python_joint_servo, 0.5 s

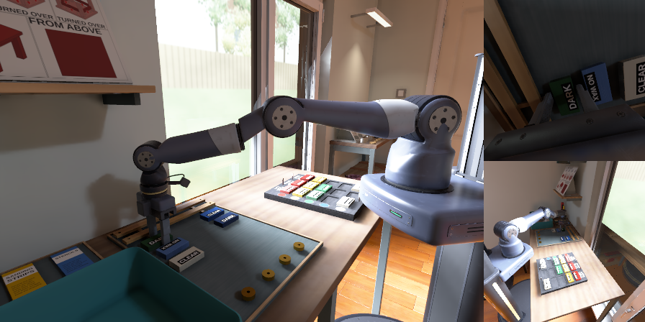R joints 5 93 8 0 79 131, 748 -65 28, 0 -1 -100, -69 73 0, 48. Torso joints 578. Base. Camera 603 598 395, -12 -96 -24, -99 13 -1
arm.servo_j([0.093, 1.619, 0.141, -0.005, 1.381, 2.291])
arm.gripper.move(0.048)
torso.move(0.578)
base.move(0.000, 0.000, 0.000)

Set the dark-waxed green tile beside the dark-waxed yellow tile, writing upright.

arm.servo_j([0.093, 1.605, 0.156, -0.006, 1.381, 2.292])
arm.gripper.move(0.030)
